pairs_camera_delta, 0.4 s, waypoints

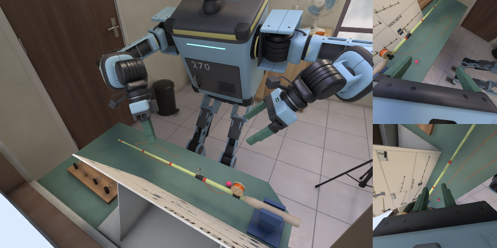R -107 45 613, 26 95 20, -8 -18 98, 32. L 188 9 582, -62 54 57, 20 -60 77, 110. Base. Camera 562, -5 -79 -61

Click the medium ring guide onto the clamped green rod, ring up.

R: position x=-65 y=-18 z=+20 rotation rx=-4.7 ry=-24.0 rz=+7.5 | base forward=+0 left=+0 turn_left=+0.0
